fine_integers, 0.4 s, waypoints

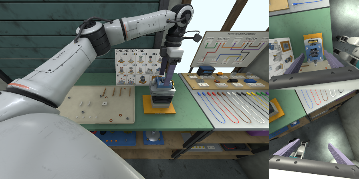R 405 -302 298, 0 0 -100, 0 -100 0, 128. L 560 140 228, 0 0 -100, -83 -56 0, 88. Base. Head 34 42. Camera 140 47 505, 62 42 -67, 56 -83 0
40519,-30216,29842,-31406,26,18,12800,55998,13974,22790,27781,-14656,65,8791,0,0,0,5931,7315

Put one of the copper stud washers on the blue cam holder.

40479,-30231,29855,-31404,25,11,12800,50968,17710,26100,28407,-13410,11,5056,-31,-1,0,5929,7315
